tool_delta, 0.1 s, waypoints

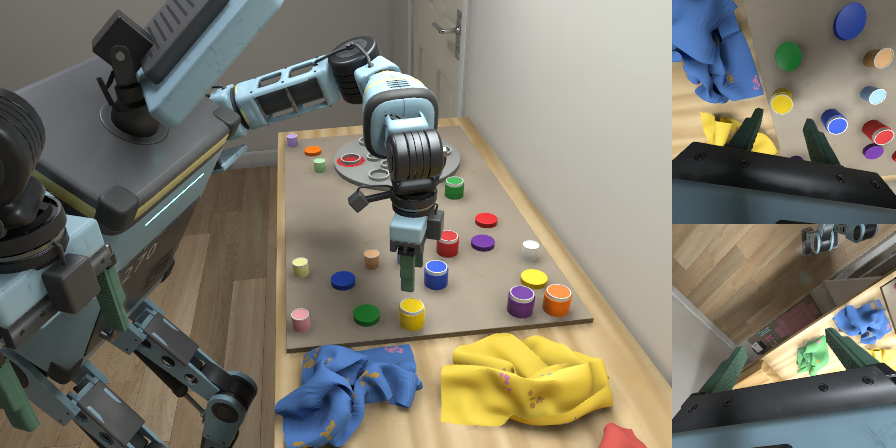R -254 359 367, 0 100 0, 32 0 95, 110. L 91 565 749, 0 100 0, 32 0 95, 57. Base. Camera 1484, -3 53 85, 100 6 0

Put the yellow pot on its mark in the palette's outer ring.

R500499500500500500500 L502495537500500500500 B500500500
